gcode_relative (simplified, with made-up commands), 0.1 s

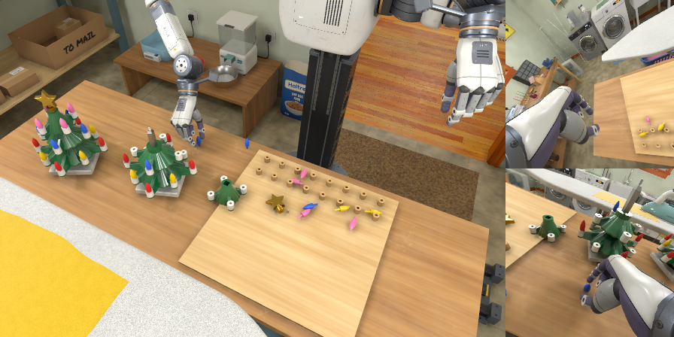R 451 -244 30, 0 34 -94, 100 -1 0, 13, tips 15 27 124, 15 67 125, 7 43 74, -10 40 66, -21 39 59. L 460 379 383, 0 0 -100, -92 -39 0, 11, tips 15 -29 124, 15 -66 125, 6 -44 74, -10 -40 66, -21 -39 60. Base. Camera 1127 301 843, -59 -31 -74, -46 89 0

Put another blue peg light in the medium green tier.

T1 G91 G1 X0.0 Y0.0 Z0.0 A0.0 B0.0 C0.0 S9.5
T1 M100 (thumb) -0.1 4.4 0.0
T1 M100 (index) 0.2 -3.8 0.0
T2 G91 G1 X0.0 Y0.0 Z0.0 A0.0 B0.0 C0.0 S11.4
